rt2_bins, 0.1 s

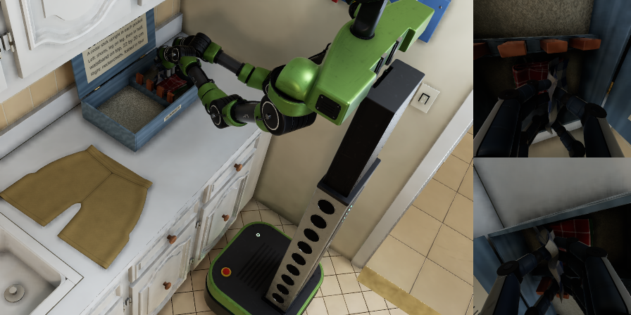R 766 -139 110, 29 -4 -96, -94 15 -29, 1, tips 0 -8 143, 12 10 145, -12 8 145. L 770 -65 110, 28 -14 -95, 95 -8 29, 0, tips 0 8 143, 12 -9 145, -12 -9 145. Base. Camera -259 1169 1539, 28 -58 -77, -79 -59 15

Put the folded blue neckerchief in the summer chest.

0 125 128 125 129 132 127 254 128 128 128 128 128 128 128 128 128 125 128 124 128 132 127 255 128 128 128 128 128 128 128 128 128 128 128 128
